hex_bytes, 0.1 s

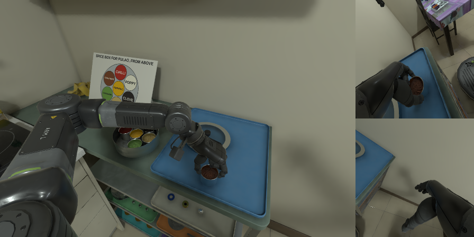R 392 264 120, 0 100 0, 56 0 83, 96, tips 15 -12 123, 21 106 124, 4 106 125, -13 107 122, -28 104 102. L 94 452 307, 0 100 0, -97 0 24, 33, tips 15 -12 124, 15 -77 125, 6 -44 70, -10 -40 63, -21 -39 57. Base. Camera 497, -1 60 80, 100 2 0

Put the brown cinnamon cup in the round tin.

8008008008008008000008008008008008008008008008008008008008008008007FF81075980D7FE82BCF88008008008008008008008008008008008007FD8007F1800800800
